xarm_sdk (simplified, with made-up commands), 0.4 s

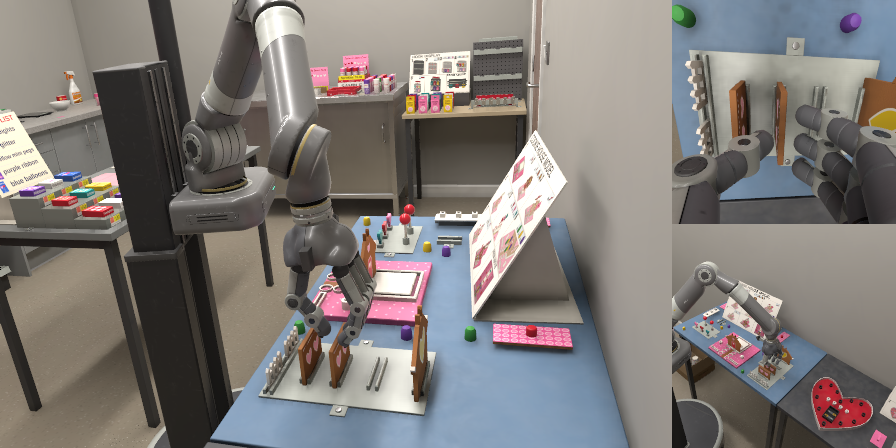R 343 -496 98, 10 -3 -99, 97 -24 10, 19, tips 0 -23 176, 30 20 178, 0 20 178, -30 20 178. Base. Camera 411 -1261 546, -6 94 -34, 100 4 -9
arm.set_servo_cartesian([343.1, -495.6, 98.5, 174.1, 0.0, 76.3])
arm.set_gripper_position(108)
arm.move_thumb(0.0, -22.5, 175.7)
arm.move_index(30.3, 19.5, 178.0)
arm.move_middle(0.0, 20.1, 178.1)
arm.move_ring(-30.3, 20.2, 178.0)
base.move(0.0, 0.0, 0.0)

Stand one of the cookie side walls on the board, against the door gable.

arm.set_servo_cartesian([343.7, -495.5, 79.0, 174.0, 0.2, 76.3])
arm.set_gripper_position(110)
arm.move_thumb(0.0, -22.9, 175.6)
arm.move_index(30.3, 19.4, 178.0)
arm.move_middle(0.0, 19.9, 178.1)
arm.move_ring(-30.3, 20.3, 178.0)
